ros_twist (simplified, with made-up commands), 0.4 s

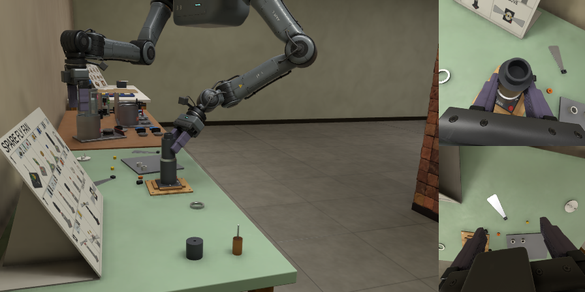R 542 23 259, 0 0 -100, 0 -100 0, 94. L 323 257 140, 72 2 -69, 3 -100 0, 44. Base. Camera 960 1319 438, -60 -76 -23, -79 61 3

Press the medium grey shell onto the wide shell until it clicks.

right_twist: {linear: {x: 0.000, y: 0.000, z: 0.000}, angular: {x: 0.00, y: 0.00, z: 0.00}}
right_gripper: {position: 0.094}
left_twist: {linear: {x: 0.013, y: -0.003, z: 0.051}, angular: {x: -0.02, y: -0.07, z: 0.01}}
left_gripper: {position: 0.034}
cmd_vel: {linear: {x: 0.000, y: 0.000}, angular: {z: 0.000}}
